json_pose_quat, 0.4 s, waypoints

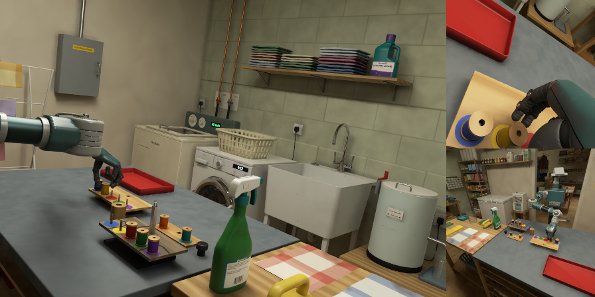R 642 112 69, 0 0 -100, 97 -26 0, 31, tips 15 24 124, 24 70 125, 6 70 125, -10 42 58, -22 41 52. Base. Camera -44 -1072 454, 72 68 -15, 69 -71 15
{"arm": {"position": [0.642, 0.112, 0.069], "rotation": [0.002, -0.793, -0.609, 0.000], "gripper": 0.031, "thumb": [0.015, 0.024, 0.124], "index": [0.024, 0.070, 0.125], "middle": [0.006, 0.070, 0.125], "ring": [-0.010, 0.042, 0.058], "little": [-0.022, 0.041, 0.052]}, "base": [0.000, 0.000, 0.000]}

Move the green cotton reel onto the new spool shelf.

{"arm": {"position": [0.643, 0.112, 0.074], "gripper": 0.039, "thumb": [0.015, 0.020, 0.124], "index": [0.024, 0.074, 0.125], "middle": [0.006, 0.074, 0.125], "ring": [-0.010, 0.041, 0.063], "little": [-0.022, 0.039, 0.056]}}
